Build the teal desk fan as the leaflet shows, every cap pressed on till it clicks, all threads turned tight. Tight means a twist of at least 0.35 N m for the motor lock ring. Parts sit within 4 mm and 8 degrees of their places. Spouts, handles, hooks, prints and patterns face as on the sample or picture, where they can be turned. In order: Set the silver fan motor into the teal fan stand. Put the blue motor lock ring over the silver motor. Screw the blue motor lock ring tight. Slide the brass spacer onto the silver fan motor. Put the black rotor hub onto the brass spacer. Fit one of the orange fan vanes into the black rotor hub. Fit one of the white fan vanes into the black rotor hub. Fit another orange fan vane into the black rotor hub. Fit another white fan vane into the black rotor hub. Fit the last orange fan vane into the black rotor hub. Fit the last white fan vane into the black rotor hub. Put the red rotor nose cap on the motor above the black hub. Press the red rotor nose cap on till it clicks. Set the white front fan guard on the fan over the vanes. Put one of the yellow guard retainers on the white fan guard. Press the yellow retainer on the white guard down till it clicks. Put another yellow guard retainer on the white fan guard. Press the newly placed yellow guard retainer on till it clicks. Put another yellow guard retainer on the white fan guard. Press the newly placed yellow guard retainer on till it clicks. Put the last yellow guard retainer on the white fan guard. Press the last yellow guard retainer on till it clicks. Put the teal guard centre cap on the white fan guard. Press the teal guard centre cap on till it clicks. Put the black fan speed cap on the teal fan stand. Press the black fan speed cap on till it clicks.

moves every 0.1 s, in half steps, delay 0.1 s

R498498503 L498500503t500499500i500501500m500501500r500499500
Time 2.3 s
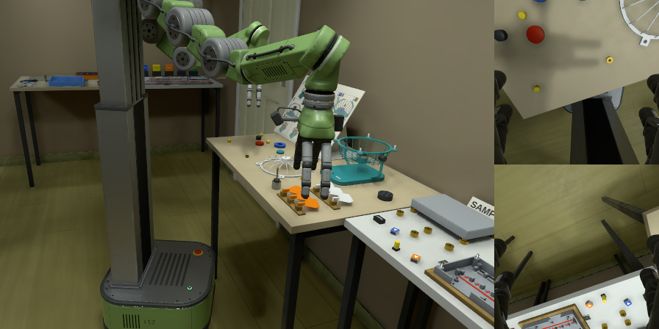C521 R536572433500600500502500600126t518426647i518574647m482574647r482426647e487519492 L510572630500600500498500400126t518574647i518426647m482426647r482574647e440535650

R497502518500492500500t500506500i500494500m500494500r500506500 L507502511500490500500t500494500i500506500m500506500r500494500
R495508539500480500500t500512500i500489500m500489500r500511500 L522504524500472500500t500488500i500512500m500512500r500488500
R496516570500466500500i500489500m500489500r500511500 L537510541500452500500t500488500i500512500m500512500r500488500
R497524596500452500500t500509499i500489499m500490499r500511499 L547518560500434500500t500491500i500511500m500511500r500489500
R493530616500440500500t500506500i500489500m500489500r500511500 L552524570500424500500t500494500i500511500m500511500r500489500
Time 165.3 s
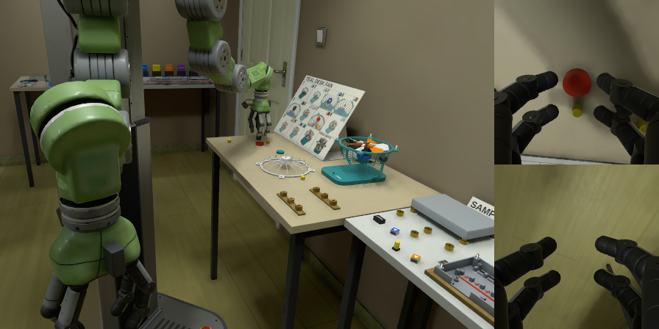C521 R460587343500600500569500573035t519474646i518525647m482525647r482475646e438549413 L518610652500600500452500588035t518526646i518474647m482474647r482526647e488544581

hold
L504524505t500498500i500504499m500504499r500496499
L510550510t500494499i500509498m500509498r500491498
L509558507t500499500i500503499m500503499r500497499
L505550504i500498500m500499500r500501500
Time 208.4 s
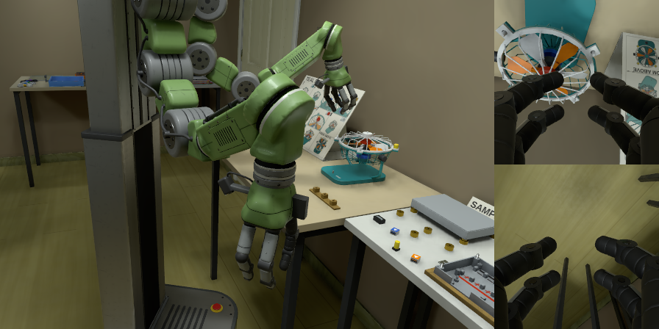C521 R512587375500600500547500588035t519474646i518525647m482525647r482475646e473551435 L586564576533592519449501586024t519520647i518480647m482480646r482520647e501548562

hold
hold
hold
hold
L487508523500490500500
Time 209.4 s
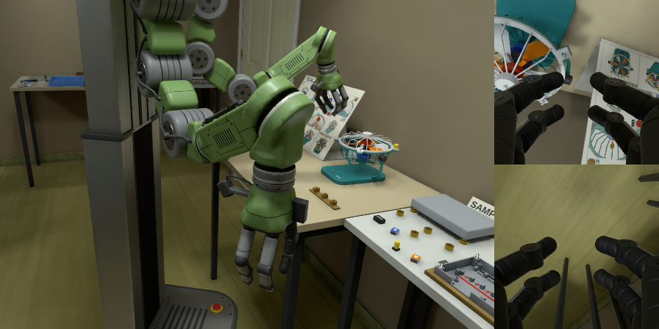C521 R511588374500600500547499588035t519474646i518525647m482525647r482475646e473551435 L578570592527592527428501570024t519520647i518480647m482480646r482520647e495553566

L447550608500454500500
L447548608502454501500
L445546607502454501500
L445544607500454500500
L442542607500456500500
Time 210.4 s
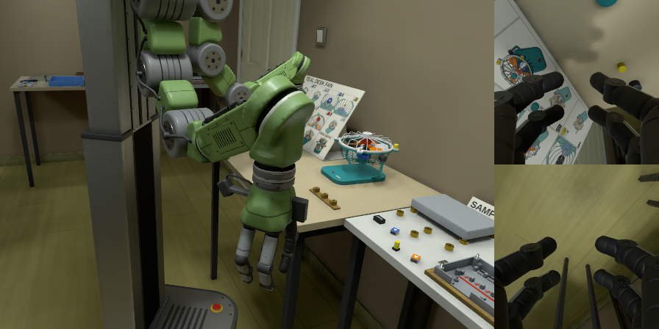C521 R512588374500600500547500588035t519474646i518525647m482525647r482475646e473551435 L548594647499593537400500497024t519520647i518480647m482480646r482520647e491559579

L435542604502462501500
L436544602503462500500
L438546599501464498500
L442546592501466498500
L451538573502474501500
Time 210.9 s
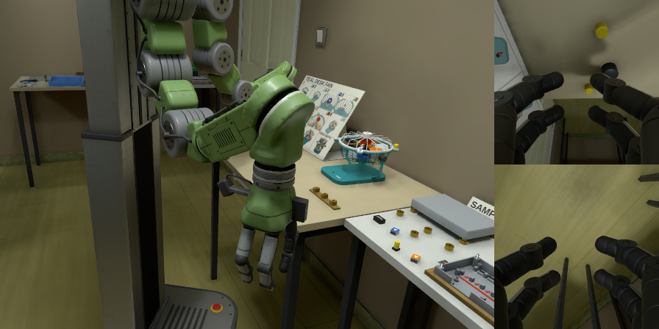C521 R512588374500600500547500588035t519474646i518525647m482525647r482475646e473551435 L531606673487593534407500464024t519520647i518480647m482480646r482520647e493556593

L465530551502482501500
L482516527501490498500
hold
hold
hold
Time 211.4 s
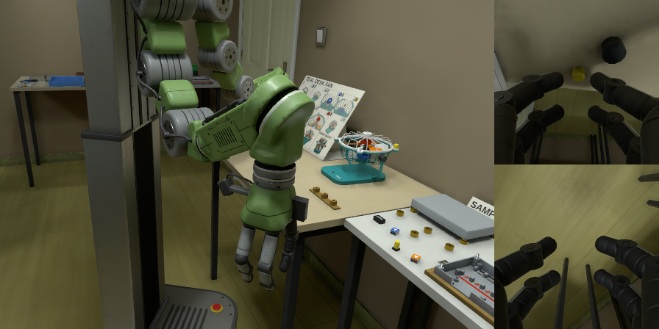C521 R512587374500600500547500588035t519474646i518525647m482525647r482475646e473551435 L525612683483593533412500453024t519520647i518480647m482480646r482520647e493555598

hold
hold
L501500498
hold
hold
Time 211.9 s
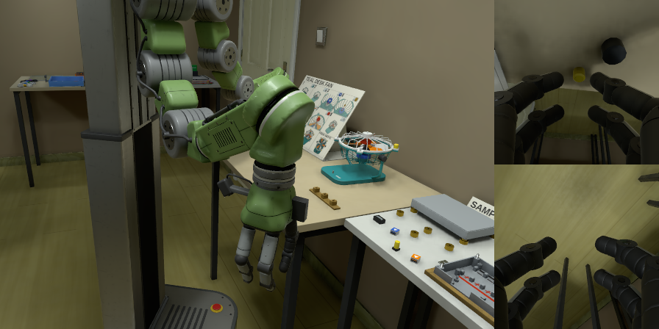C521 R512587374500600500547500588035t519474646i518525647m482525647r482475646e473551435 L526612682483593533412500453024t519520647i518480647m482480646r482520647e494555597

L498498499
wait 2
L488514516t500499500i500501500m500501500r500499500
L477530530
L476540532
L482538524500500500500i500501500m500501500
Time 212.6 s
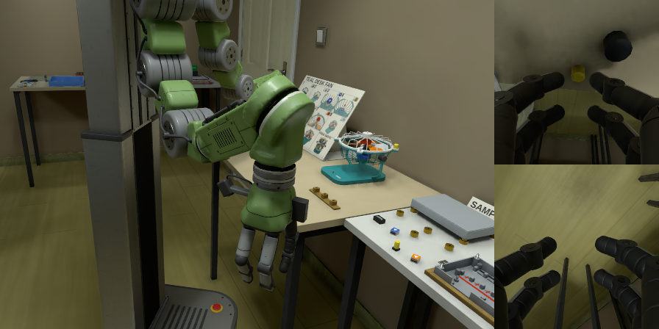C521 R512588374500600500547500588035t519474646i518525647m482525647r482475646e473551435 L522617687483593533412500453022t519519647i518481647m482481646r482519647e493554601

L490522513
hold
L498498499
hold
hold
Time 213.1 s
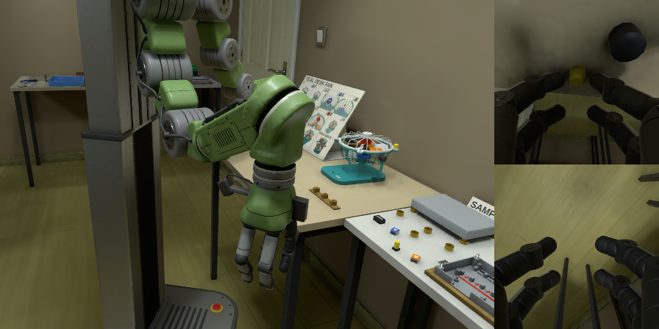C521 R512588374500600500547500588035t519474646i518525647m482525647r482475646e473551435 L521620688483593533412500453022t519519647i518481647m482481646r482519647e493553602

hold
L498500499t500494500i500505500m500505500r500495500
L498502499
Lt500494500i500505500r500495500
Lt500494500i500505500m500505500r500495500
Lt500500499i500500499m500505500r500495500
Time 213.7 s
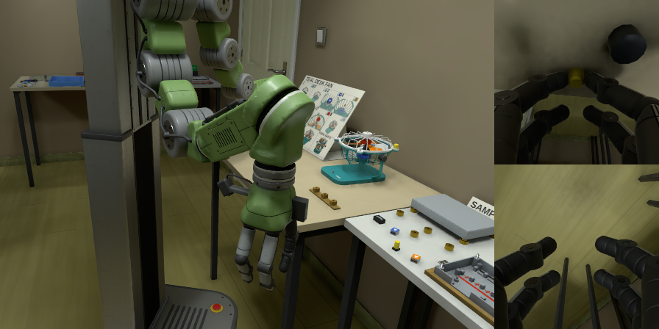C521 R512587374500600500547500588035t519474646i518525647m482525647r482475646e473551435 L521620688483593533412500453013t519513647i518485647m482486646r482514647e493554602

Lt500500499i500500499m500505500r500495500
L498494499m500505500r500494500
L502486494m500505500r500494500
L508470483502504501500m500505500r500495500
L516458467502510501500t500497499i500505499m500504498r500496498
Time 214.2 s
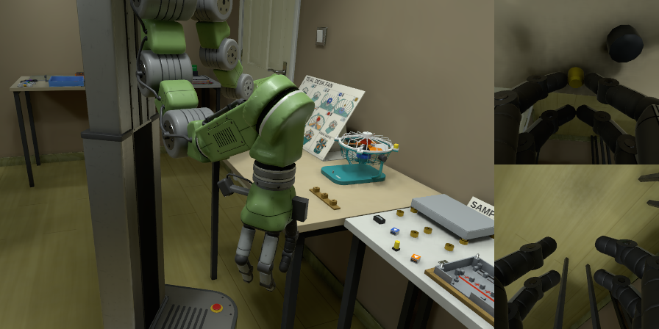C521 R512587374500600500547500588035t519474646i518525647m482525647r482475646e473551435 L522618687483593533411500454014t519514647i518484646m482493647r482507647e493554600

L531446438500514500500t500492497i500512496m500510495r500489494
L545438413500520500500t500487494i500519492m500517490r500482489
L556440399500522500500t500486494i500519492m500518490r500482490
L561446395499522502500r500482490
L568450396497522500500
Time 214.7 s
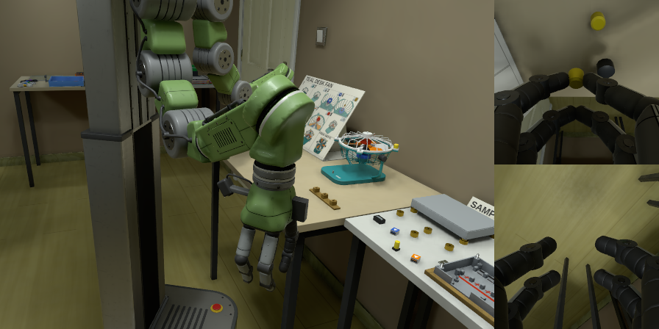C521 R512588374500600500547500588035t519474646i518525647m482525647r482475646e473551435 L534603666488592537405500469010t519512646i518486646m482494645r482505646e491559586

L572454397497524500500i500519492
L574458398497524500500
L577460400500524500500
L580460403500524500500
L585460404497524500500
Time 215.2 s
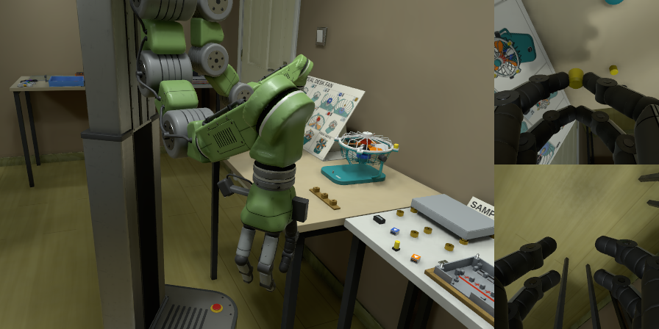C521 R512588374500600500547500588035t519474646i518525647m482525647r482475646e473551435 L554592640496592538400500490010t519512646i518486646m482494645r482505646e495558577

L589462407497524500500
L591464411498524499500
L595464417498524499500
L598466419498524499500
L602466424500524500500
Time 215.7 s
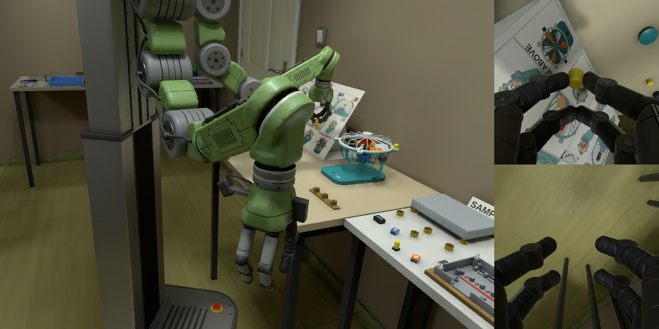C521 R512588374500600500547500588035t519474646i518525647m482525647r482475646e473551435 L579583617504593538401500512010t519512646i518486646m482494645r482505646e508552573

L604470428498526499500
L611472435498526499500
L614476444498524499500
L618484455498524499500
L614496470500524497500
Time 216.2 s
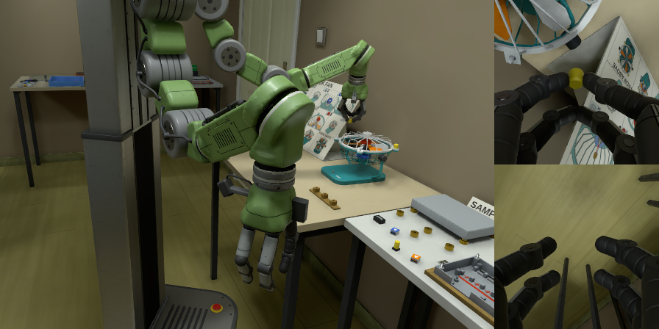C521 R512588374500600500547500588035t519474646i518525647m482525647r482475646e473551435 L609577601511593536406498533010t519512646i518486646m482494645r482505646e528540569

L591512487500520497500
L560522501498516496500
L528518506
L507508508
Lt500489496i500516494m500515493r500485493
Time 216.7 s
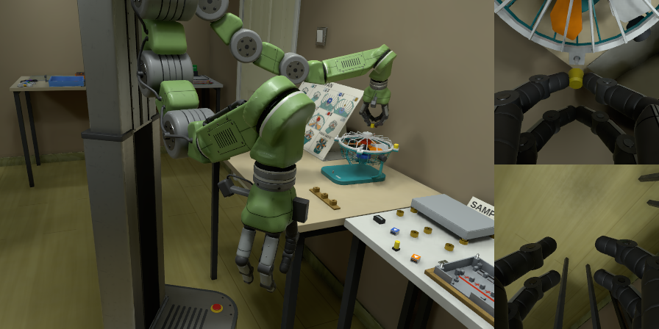C521 R512588374500600500547500588035t519474646i518525647m482525647r482475646e473551435 L624580599516593534410500543010t519512646i518486646m482494645r482505646e538532569

Lt500493498i500510496m500509496r500491496
Lt500495498i500508497m500507497r500493497
L499498502
hold
L498498503
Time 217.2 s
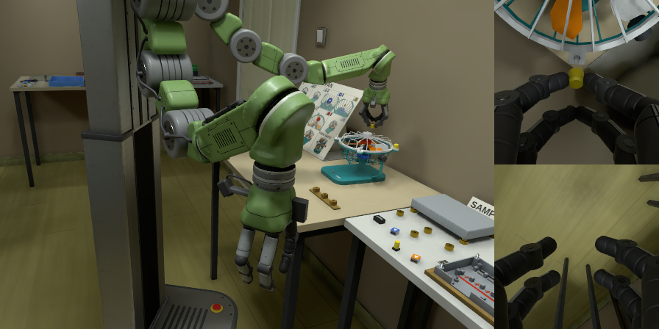C521 R512588374500600500547500588035t519474646i518525647m482525647r482475646e473551435 L624580599516593534410500543011t519513646i518486646m482494646r482506646e537532569

hold
hold
hold
L498510503502500501500
L501522506
L499528504502500501500
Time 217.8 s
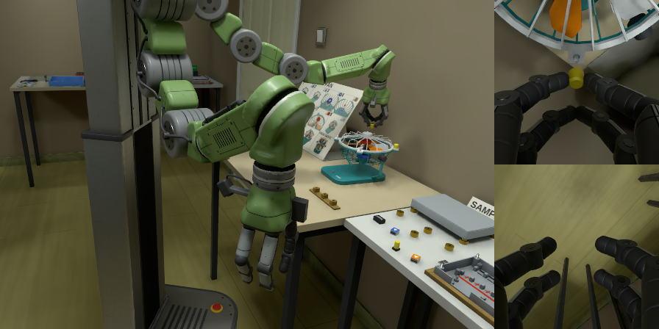C521 R511588374500600500547500588035t519474646i518525647m482525647r482475646e473551435 L624582600516593534410499543011t519513646i518486646m482494646r482506646e538532569

L499524504
L499516504
L501508506501500498500
L499506504
L496504502
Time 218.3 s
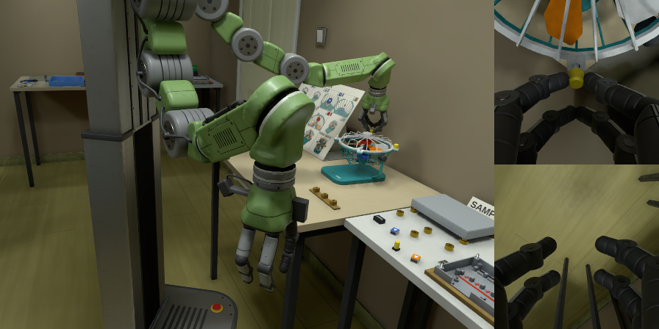C521 R512588374500600500547500588035t519474646i518525647m482525647r482475646e473551435 L625587601516592535410499543011t519513646i518486646m482494646r482506646e538532570

L497506500
L497506500
L497504500
hold
hold
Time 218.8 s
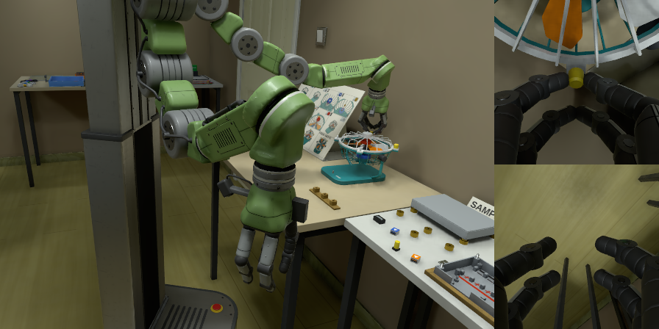C521 R512588374500600500547500588035t519474646i518525647m482525647r482475646e473551435 L624588601516592535410499543011t519513646i518486646m482494646r482506646e538533569

hold
hold
hold
L496498499
hold
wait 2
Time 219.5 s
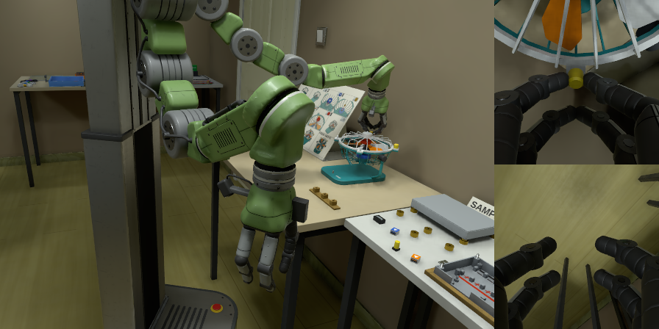C521 R512588374500600500547500588035t519474646i518525647m482525647r482475646e473551435 L624588601516592535410499543011t519512646i518485646m482494646r482506646e537533569

L496500502t500497499i500504499m500504499r500496499
L496502502t500499500i500501500m500501500r500499500
Lt500501500i500499500m500499500r500501500
Lt500502500i500499500m500498500r500502500
Lt500503499i500498499m500498499r500502499
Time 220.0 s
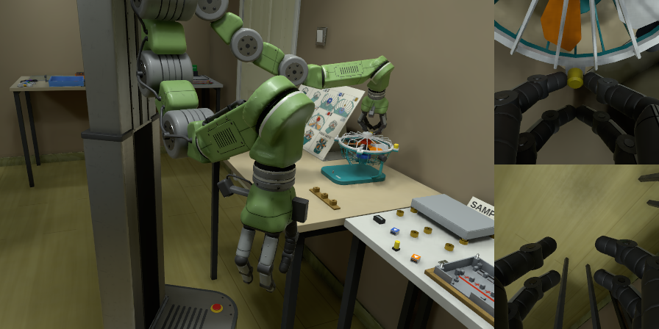C521 R512588374500600500547500588035t519474646i518525647m482525647r482475646e473551435 L624589601516592535410499543014t519514647i518483647m482492646r482507647e537533569

Lt500503500i500498500m500497500r500503500
L497494500t500504500i500495500m500491500r500510500
L499488502
L499482502i500498500m500493500
L500478503498502499500i500501500r500504500
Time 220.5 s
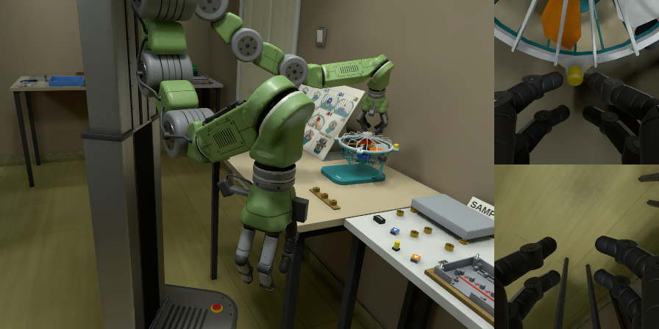C521 R512588374500600500547500588035t519474646i518525647m482525647r482475646e473551435 L624587601516592535410499543023t519518646i518479647m482484646r482516646e537533569

L499484502i500503500
hold
hold
hold
L499500502t500496500i500505500m500504500r500495500
L499502502501498498500
